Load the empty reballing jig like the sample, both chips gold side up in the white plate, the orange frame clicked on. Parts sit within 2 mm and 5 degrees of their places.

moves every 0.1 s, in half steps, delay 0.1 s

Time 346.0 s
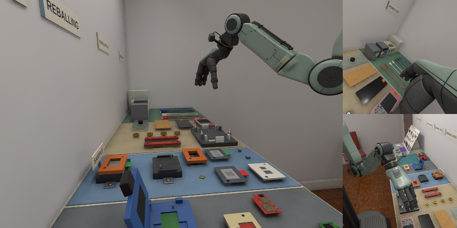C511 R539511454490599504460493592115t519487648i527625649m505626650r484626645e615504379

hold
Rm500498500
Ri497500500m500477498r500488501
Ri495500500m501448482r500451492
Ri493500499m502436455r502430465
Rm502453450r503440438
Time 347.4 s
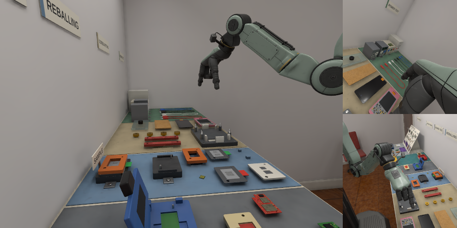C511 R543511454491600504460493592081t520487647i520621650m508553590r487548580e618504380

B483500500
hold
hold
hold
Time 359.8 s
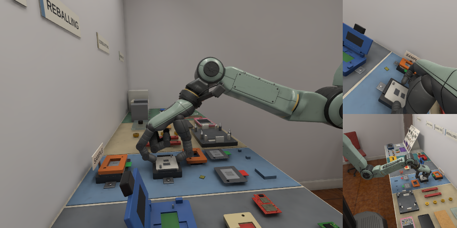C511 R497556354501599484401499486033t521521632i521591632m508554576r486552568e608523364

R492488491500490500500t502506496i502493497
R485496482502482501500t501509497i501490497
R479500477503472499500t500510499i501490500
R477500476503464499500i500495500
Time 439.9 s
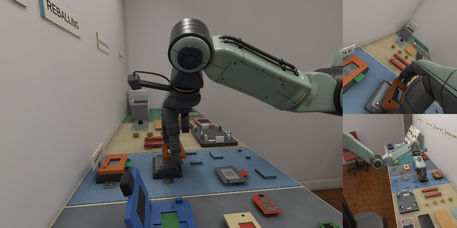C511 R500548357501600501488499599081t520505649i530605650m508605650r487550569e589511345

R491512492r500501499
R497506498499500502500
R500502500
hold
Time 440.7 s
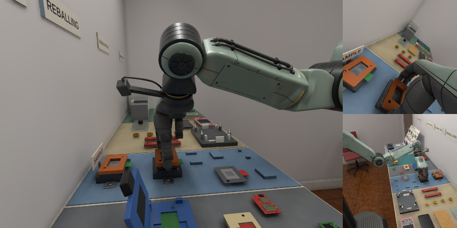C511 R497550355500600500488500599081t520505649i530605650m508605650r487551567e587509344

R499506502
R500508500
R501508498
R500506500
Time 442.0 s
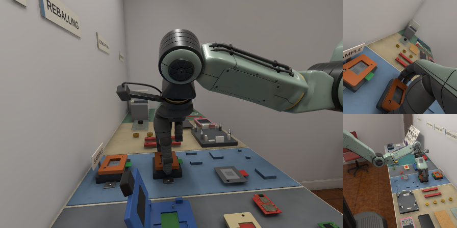C511 R497552355500600500488500599086t520502649i531607650m508608650r487551567e587509344

Rt500501500i500502500m500502500r500498506
R502498501r500499507
R501486503r500500508
R501476503r500499506
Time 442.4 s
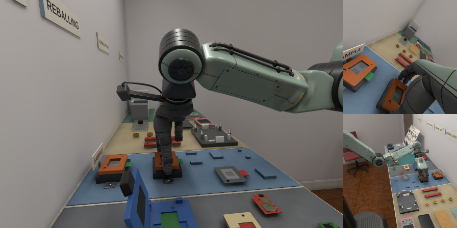C511 R497552355500600500488500599091t520501649i531611650m508611650r487550572e588509344

R502482501r500499505
Rr500499503
R500500500
Rt500502500i500498500m500498500
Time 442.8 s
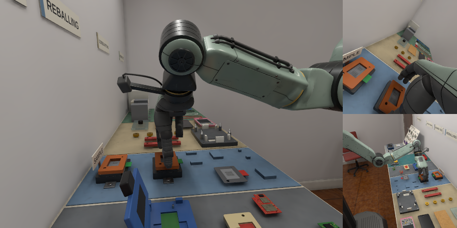C511 R497549355500600500488500599091t520501649i531611650m508611650r487549579e587509344

Rt500506500i500494500m500495500
Rt500509500i500491500m500491500
Rt500511500i500490500m500490500
Rt500511500i500489500m500489500
Rt500504500i500495500m500495500
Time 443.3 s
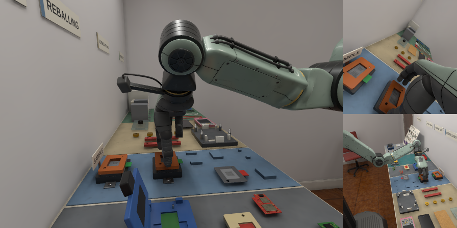C511 R497549355500600500488500599074t520510649i531602650m508602650r487549579e587509344

Rt500503500i500496500m500495500
Rt500503500i500498500
Rt499500500i500499500m500499500
Rt500506500i500496500m500497500r500500499
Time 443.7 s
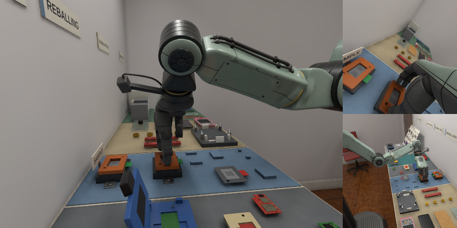C511 R497549355500600500488500599059t520516649i531595650m508595650r487549579e587509344

Rt500502500i500498500m500498500r500500501
R500504500t500501500i500499500m500499500
R500510500t500506499i500497499m500496499r500500499
R500518500t500501500i500499500m500499500r500500499
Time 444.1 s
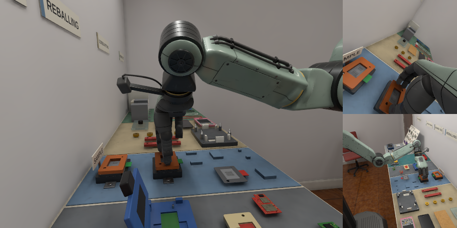C511 R497549355500600500488500599055t519519649i531593650m508593650r487549580e587509344

R500526500t501508499i500496500m500496499r500500498
R502534501t501514499i500494500m500494499r500500496
R500542500t501515498
R500546500t501513499m500497500r500500497
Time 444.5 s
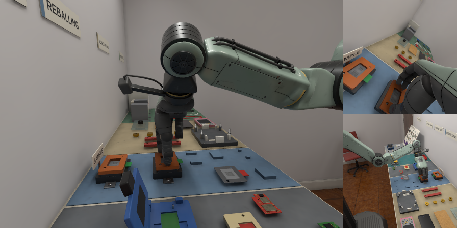C511 R497550355498600500488500599051t519520648i530591650m508588649r487549576e587509344

R500548500t502510499i500496499m500501500r500500497
Rt502508500i500497500m500503501r500500497
Rt502506500m500503501r500501497
Rt502504500i501498501m500503501r500501498
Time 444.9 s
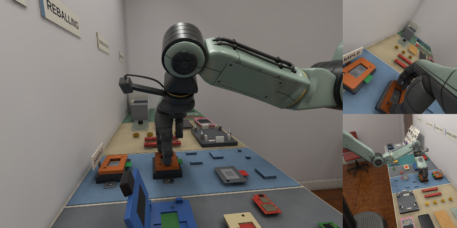C511 R497550355497600499489501599051t518520648i530592649m508587648r487549573e587509344

R502548501m500504501
R502546501t502503500r500500501
R502534501t502502500i501500500m500504501r500500503
R502518501t502501500i501501500m500505501r500499506
R499502502t501496500i500505500m500508501r500499507
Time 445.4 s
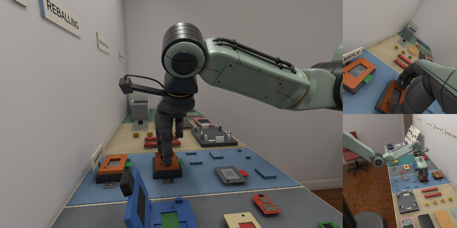C511 R497550355498600500488500599052t519520648i530592649m508589649r487549573e587509344

R499482502t501499501i500502501m500505501
R502462501500500504500t501495501i500506501m500507501
R507448499500500512500t500494500i500506500m500507500r500500501
R516448500500500521500t500491500i500509500m500509500
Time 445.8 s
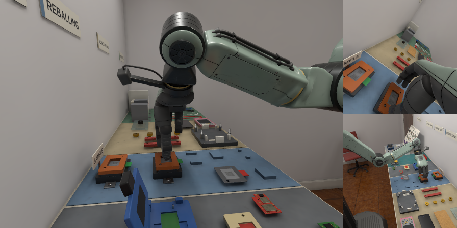C511 R497544355497600500488500599062t520516649i530597650m508597650r487549579e587509344

R521452500501500531500t500489500i500510500m500510500
R527460501500500537500t500488500i500511500m500510500
R533466503500500537500t500488500i500511500m500511500
R537470503500500537500t500489500i500511500m500511500
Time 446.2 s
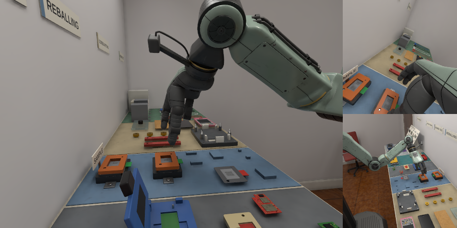C511 R501534355474596499488497599088t519503649i531610650m508609650r487548580e597516345

R538474501498500536500t500489500i500510500m500511500
R540480502498502536500t500490499i500508500m500511500
R540482502500502537500i500506499
R543480501500500537500
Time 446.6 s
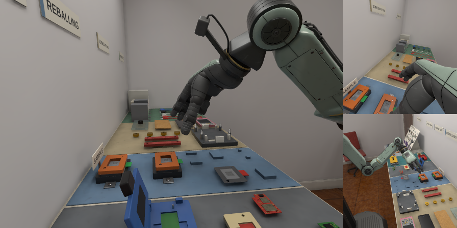C511 R507529356452588499490496599113t519490648i531622650m508622650r487548580e613525348

R545480502501500535500
R541480500500500532500
R537482500499500527500
R529486502499500518500
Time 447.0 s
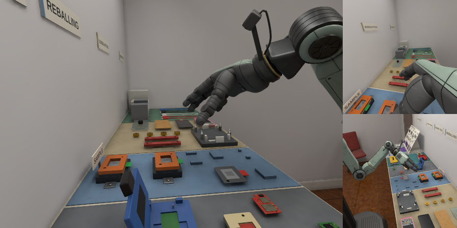C511 R517522356429570498491493599115t519487648i531625649m508625650r487548580e631531352

R520490502500500512500
R509496500501500507500
R504500500
R500500500
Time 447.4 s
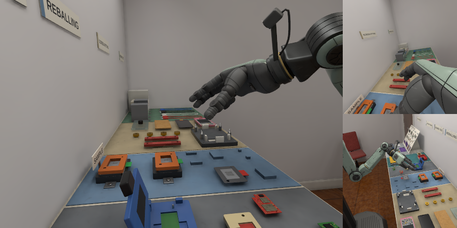C511 R520520356423564498492492599115t519487648i531625649m508625650r487548580e639532354

hold
hold
hold
hold
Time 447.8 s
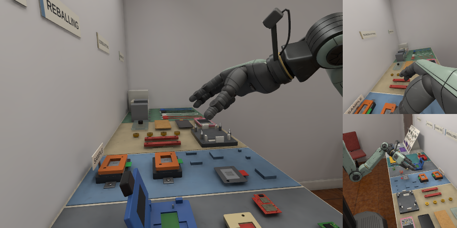C511 R520520356423564498492492599115t519487648i531625649m508625650r487548580e639532354

hold
hold
hold
hold
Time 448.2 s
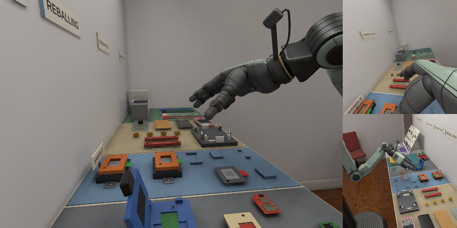C511 R520520356423564498492492599115t519487648i531625649m508625650r487548580e639532354

hold
hold
hold
hold
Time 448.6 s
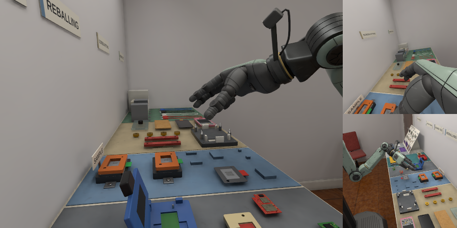C511 R520520356423564498492492599115t519487648i531625649m508625650r487548580e639532354

done
